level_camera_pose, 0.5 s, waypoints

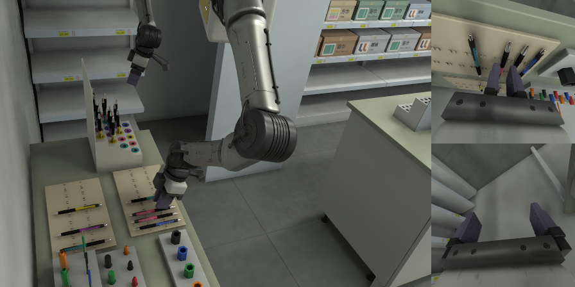R -230 728 1388, -31 95 0, -1 0 -100, 94. L -57 824 811, -32 94 -13, 38 0 -92, 17. Base. Camera 871, 7 59 80, 99 -12 0
R443682597469595500499500400094 L486706453468594487538500408017 B500500500

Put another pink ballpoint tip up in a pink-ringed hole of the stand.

L486711453468594487538500408017
